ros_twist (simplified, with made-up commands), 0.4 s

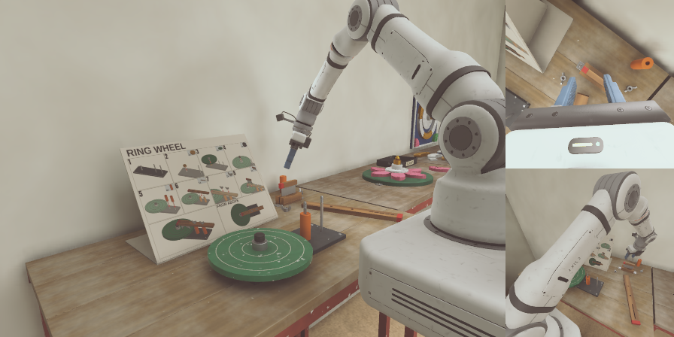R 710 -151 148, 25 27 -93, 71 -71 -1, 48. Base. Camera -136 612 370, 80 -57 -20, -59 -81 -3

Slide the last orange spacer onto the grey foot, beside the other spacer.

twist: {linear: {x: 0.197, y: -0.139, z: -0.057}, angular: {x: -0.04, y: 0.05, z: -0.73}}
gripper: {position: 0.048}
cmd_vel: {linear: {x: 0.000, y: 0.000}, angular: {z: 0.000}}
